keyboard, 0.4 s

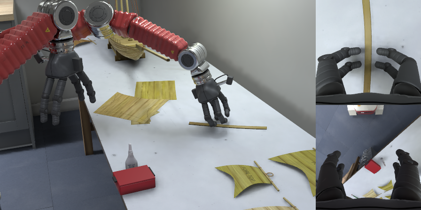R -243 431 1048, -1 100 0, 48 0 88, 126, tips 18 -74 147, 18 74 147, -18 74 147, -18 -74 147. L 181 616 1324, 39 92 -11, -27 0 -96, 32, tips 18 24 131, 18 -24 131, -18 -24 131, -18 24 131. Camera 633, -2 38 92, 100 4 0

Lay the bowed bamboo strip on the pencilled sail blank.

L> d3 f17 x1
